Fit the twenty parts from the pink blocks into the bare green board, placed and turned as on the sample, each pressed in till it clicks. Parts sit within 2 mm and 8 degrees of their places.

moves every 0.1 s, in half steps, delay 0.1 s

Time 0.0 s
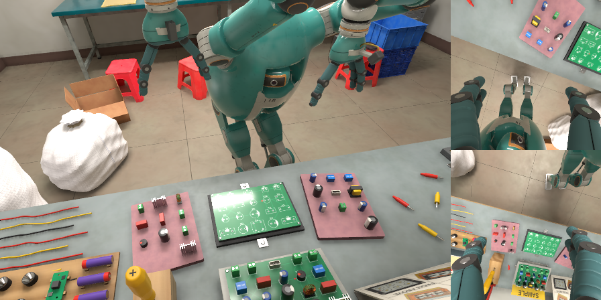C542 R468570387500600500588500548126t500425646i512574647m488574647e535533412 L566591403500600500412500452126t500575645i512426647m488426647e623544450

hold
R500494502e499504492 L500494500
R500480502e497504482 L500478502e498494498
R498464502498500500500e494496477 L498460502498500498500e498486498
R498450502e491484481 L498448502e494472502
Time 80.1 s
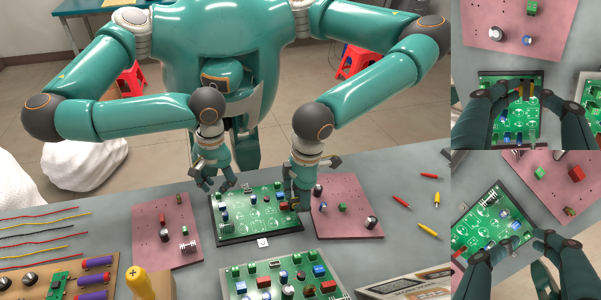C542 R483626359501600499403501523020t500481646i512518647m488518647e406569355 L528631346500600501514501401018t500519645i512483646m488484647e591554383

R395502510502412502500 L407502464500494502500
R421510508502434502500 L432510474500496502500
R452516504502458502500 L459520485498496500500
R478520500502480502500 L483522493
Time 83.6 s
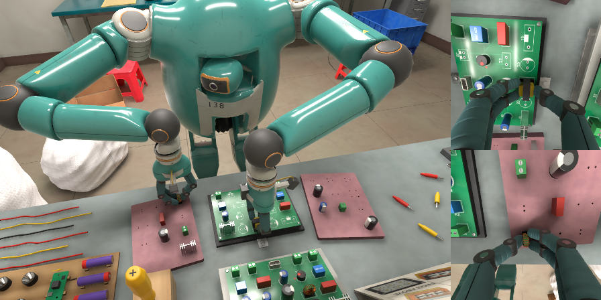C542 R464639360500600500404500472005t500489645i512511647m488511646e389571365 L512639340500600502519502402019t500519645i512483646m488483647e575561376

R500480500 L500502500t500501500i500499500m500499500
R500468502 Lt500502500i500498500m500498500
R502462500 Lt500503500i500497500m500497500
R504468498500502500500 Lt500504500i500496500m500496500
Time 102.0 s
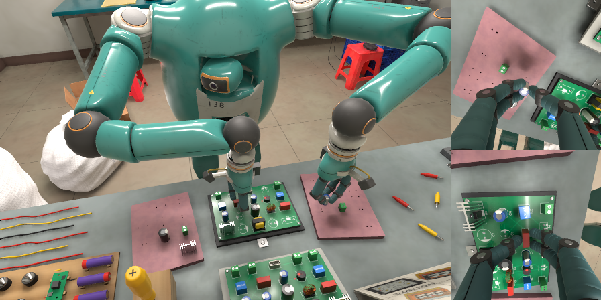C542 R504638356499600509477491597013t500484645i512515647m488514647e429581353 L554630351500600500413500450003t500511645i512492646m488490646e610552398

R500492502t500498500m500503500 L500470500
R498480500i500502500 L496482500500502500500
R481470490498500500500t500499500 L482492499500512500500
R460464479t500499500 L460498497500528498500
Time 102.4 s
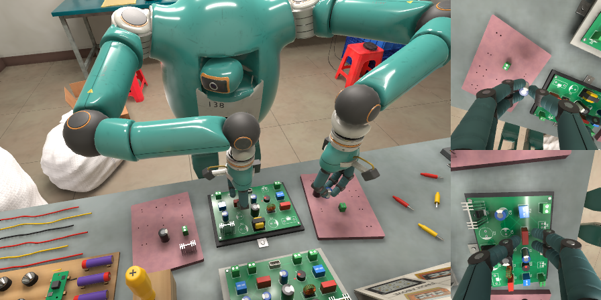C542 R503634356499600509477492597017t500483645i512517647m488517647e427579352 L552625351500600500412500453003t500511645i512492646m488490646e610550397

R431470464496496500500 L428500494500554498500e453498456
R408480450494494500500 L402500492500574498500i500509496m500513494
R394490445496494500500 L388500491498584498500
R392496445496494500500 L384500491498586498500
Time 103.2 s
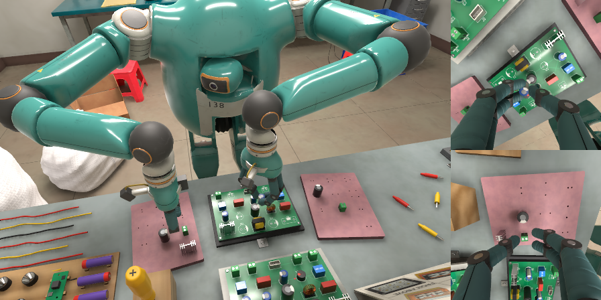C542 R463629334500600501470499595018t500482645i512518647m488517647e393569362 L508626348503600498422503562003t500511645i512492646m488490646e575554376

R477508488498500500500 L450532496500540498500
R492512497 L480536498498518500500
R500508500 L494532500
L500522500
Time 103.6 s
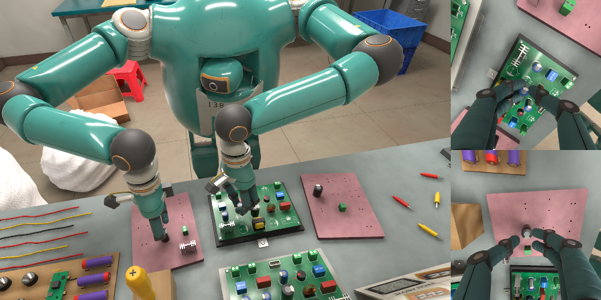C542 R460631332500600500470500595018t500482645i512518647m488517647e391569363 L501634347503600497435505576003t500511645i512492646m488490646e568558374

L500512500
hold
hold
hold
R500514500t500496500i500503500m500504500 L500504502496504498500
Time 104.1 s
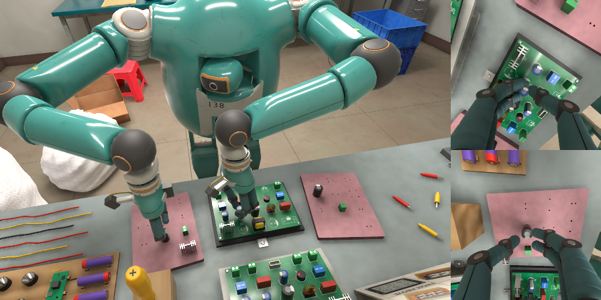C542 R460631332500600500470500595018t500482645i512518647m488517647e391569363 L501635347503600496435504576003t500511645i512492646m488490646e568559374

R500526500 L498508502492506495500e492490499
R498524502m500503500 L498506500494504498500
R498516500 L500504500
R500512500 L502508500
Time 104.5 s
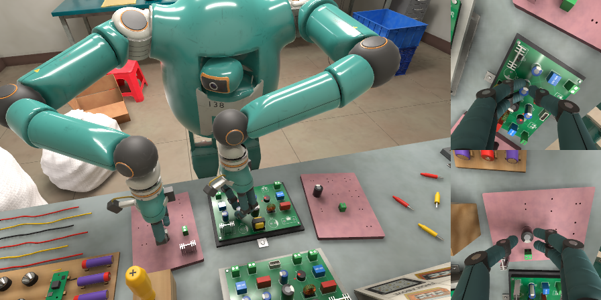C542 R460635332500600500470500595025t500478645i512520647m488521647e391571364 L501636347504600493437509577003t500511645i512492646m488490646e567558374

R502506500 L500506500
R500504500 L500504500
L500504500
hold
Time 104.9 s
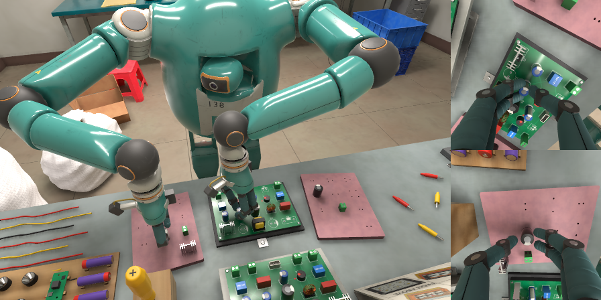C542 R460636332500600500470500595026t500478645i512520647m488521647e391572364 L501637347504600493437508577003t500511644i512492646m488490646e567558374

L500504500
hold
hold
L500502500504502500500
L500502502508504501500
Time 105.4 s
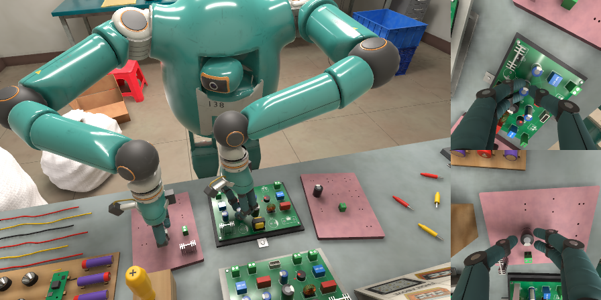C542 R460637332500600500470500595026t500478645i512520647m488521647e391572364 L501637347504600494438508578003t500511644i512492646m488490646e567559374

hold
L498502500502502500500
L500502500
L500502500
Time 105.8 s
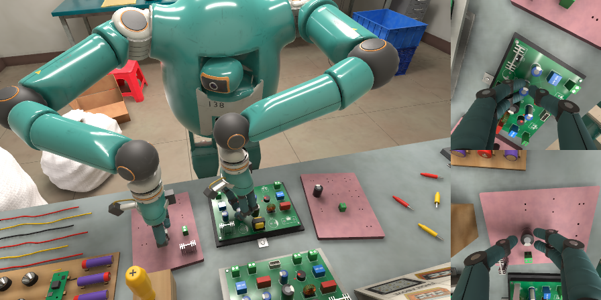C542 R460636332500600500470500595026t500478645i512520647m488521647e391572364 L501637347504600496439506579003t500511644i512491646m488490646e567559374

L502502500
hold
L502502502
hold
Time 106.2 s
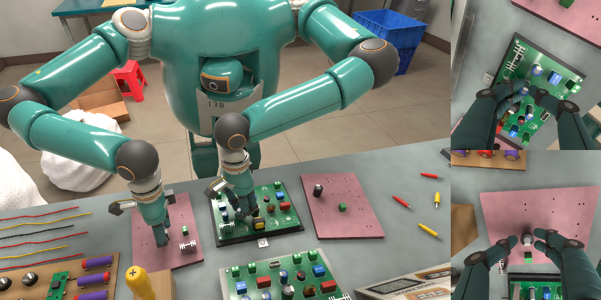C542 R460636332500600500470500595026t500478645i512520647m488521647e391572364 L501637347504600496439506579003t500511644i512491646m488490646e567559374

L500502502
hold
hold
hold
L500502498
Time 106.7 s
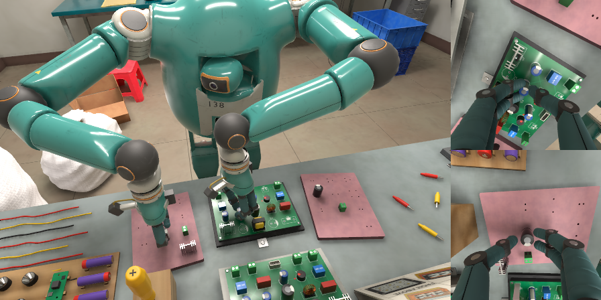C542 R460636332500600500470500595026t500478645i512520647m488521647e391572364 L501637348504600496439506579003t500511644i512491646m488490646e567559374

L500504498
hold
hold
hold
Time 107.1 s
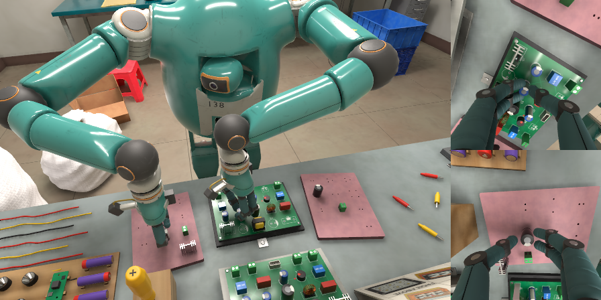C542 R460636332500600500470500595026t500478645i512520647m488521647e391572364 L501638347504600496439506579003t500511644i512491646m488490646e567559374

Rt500504500i500494500m500495500 L500506500
L500512500
R500500500t500504501i500494500m500495500 L500516500
Rt500504500i500494499m500494499 L500520500
Rt500502500i500494499m500495500 L502520500
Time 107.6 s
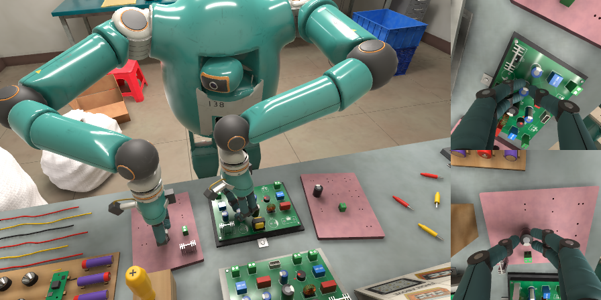C542 R460636333500600500470500595016t500482646i512515647m488515647e391572364 L501639347504600496439506579003t500511644i512492645m488490646e567560374

Rt500500499i500499499m500495500 L502516500i500510496
Rt500507497i500495498m500497498 L502506500
Rt500514494i500491496m500493496 L502494500
Rt500514495i500490496 L502494500
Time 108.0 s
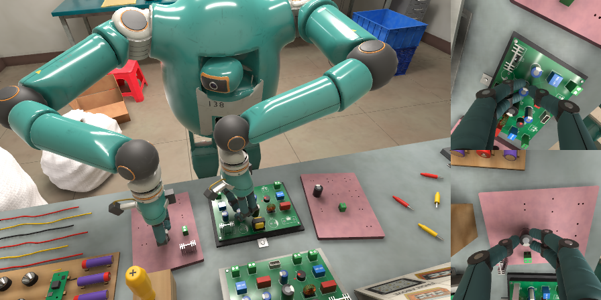C542 R460637332500600500470500595013t500483645i512513647m488513646e391572364 L501638348504600496439506579003t500511644i512491646m488490646e567560374

Rm500492497
hold
Rt500511496
R500498500m500491497 Lt500489495i500508496m500510496
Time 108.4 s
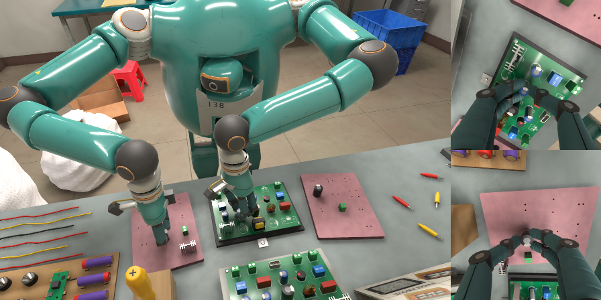C542 R460636332500600500470500595012t500484645i512513646m488514646e391572364 L501638348504600496439506579003t500511644i512492646m488490646e567560374

R500490500 L500498500t500496499i500503499m500503499
R502478500t500512495i500489496 L500500500t500501500i500499500m500499500
R502466500 Lt500502500i500498500m500498500
R502456500 L502502500t500503500i500497500m500497500
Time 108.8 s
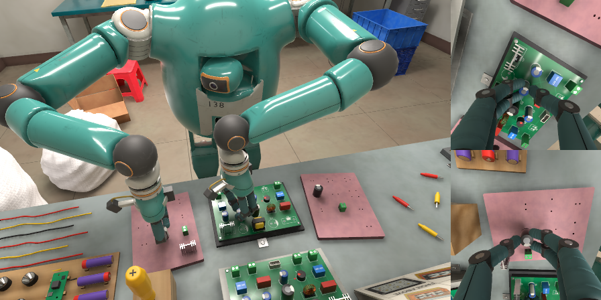C542 R460632332500600500470500595012t500484645i512513646m488513646e391570363 L501638347504600496439506579007t500513645i512490646m488488646e567560374

R502450500 Lt500503500i500496500m500496500
R500452502t500513495 L500500502
R500458500m500490496 L500490502
R500468500 L500478500
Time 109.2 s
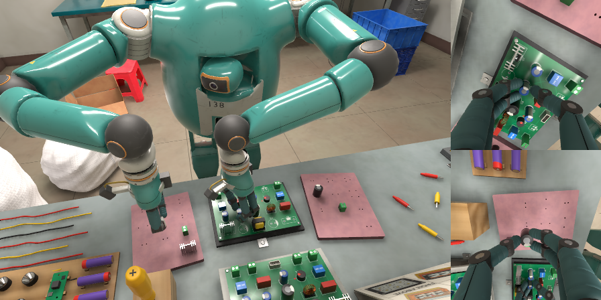C542 R460621332500600500470500595012t500484645i512513646m488513646e391565363 L501637348504600496439506579013t500516645i512486646m488485646e567559374

R500480500i500488496 L500472500t500499500
R504490500t500514495 L504470500500498500500t500501500i500498500m500499500
R524496502 L522478506500482502500
R552498506500502500500i500488495m500489496 L545488514500464502500t500502500i500498500m500499500
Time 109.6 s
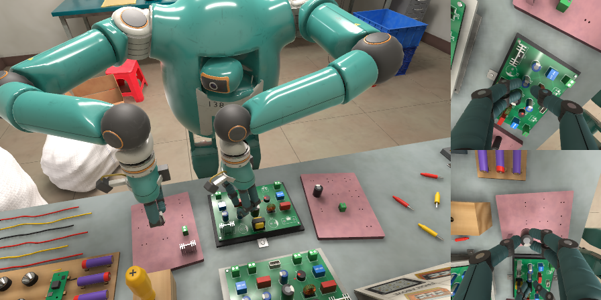C542 R462618333500600500470500595012t500484645i512513647m488513646e392564362 L503632348504600496434506575015t500516645i512485646m488484646e570556375

R586500509502506500500t500514494e567508463 L582496525500438504500m500499500
R613502511502508500500e592510457 L614500535500414506500i500499500
R625508514500508500500 L627502540502402506500
R623516516500508500500 L627500540502400504500
